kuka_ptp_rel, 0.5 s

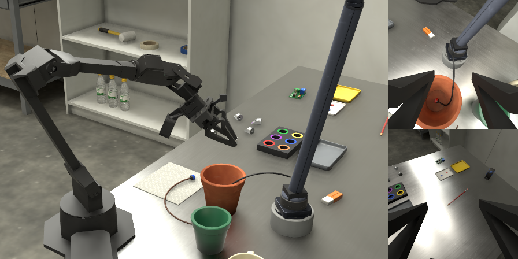R joints -30 -57 123 28 73 136, 261 -480 327, 74 9 -66, 22 -97 11, 66. L joints 68 -24 130 43 50 124, 78 136 200, -31 -63 -71, -95 28 17, 48. Camera -1068 473 807, 88 -19 -44, -20 -98 2

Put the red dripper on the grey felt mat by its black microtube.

L: PTP_REL {A1 3.98, A2 7.70, A3 0.42, A4 5.67, A5 -4.74, A6 -7.45}
L: GRIP(48.1)
